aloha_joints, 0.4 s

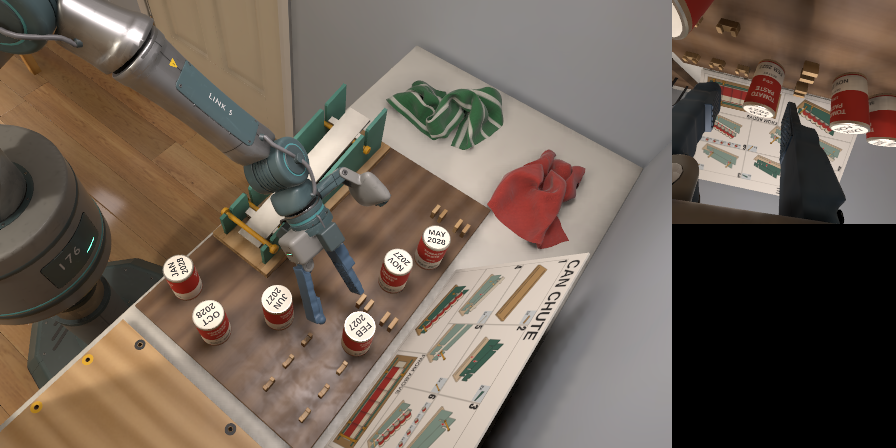R joints -13 40 100 -86 26 115, 738 54 111, 64 -30 -71, 42 91 0, 72. Torso joints 199. Base. Camera 786 -282 885, -13 50 -86, 94 33 5
[-0.230, 0.695, 1.751, -1.506, 0.452, 2.004, 0.80, 0.199, 0.000, 0.000, 0.000]

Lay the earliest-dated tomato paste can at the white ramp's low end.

[-0.225, 0.710, 1.740, -1.538, 0.449, 2.034, 0.80, 0.199, 0.000, 0.000, 0.000]
